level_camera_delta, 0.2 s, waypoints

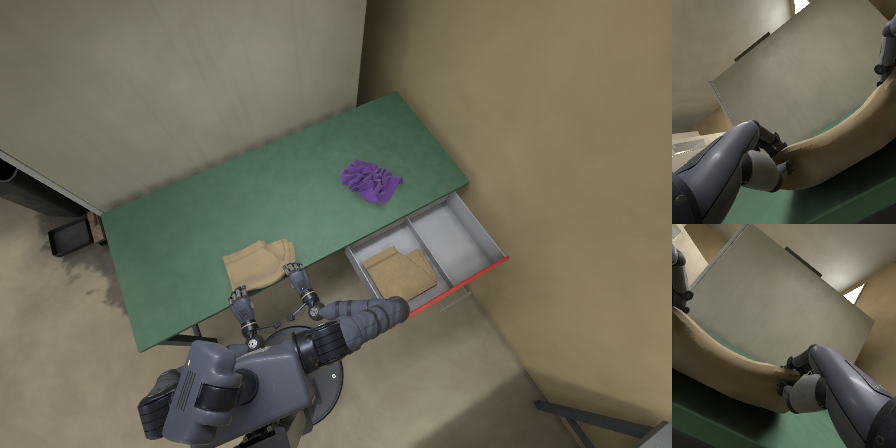R -187 1281 318, -45 62 64, -29 -78 55, 0, tips 17 50 120, 24 63 127, 4 53 124, -13 50 122, -28 52 109. L -361 1282 227, -29 62 73, 29 78 -55, 1, tips 18 -44 122, 21 -62 126, 3 -58 125, -13 -54 122, -28 -55 109. Base. Camera 2183, 1 92 38, 100 -1 0

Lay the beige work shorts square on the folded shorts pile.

R495474509492500496500t504529481i495469487m500491495r500500500l500500500 L495474509492500496499t503466479i499527488m501511495r500500500l500500500 B500500500
